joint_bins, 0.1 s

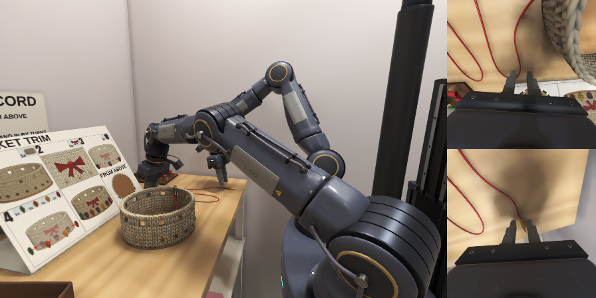R joints 5 25 -8 99 -24 65 -166, 412 -337 36, -20 -6 -98, -21 -97 11, 22. L joints -35 75 -3 35 -20 68 27, 632 -142 36, 25 -5 -97, 20 98 0, 22. Torso joints 404. Base. Camera 213 520 347, 22 -95 -20, -97 -23 1

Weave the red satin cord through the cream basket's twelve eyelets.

128 128 128 129 128 127 128 52 128 130 128 125 128 129 128 52 128 128 128 128
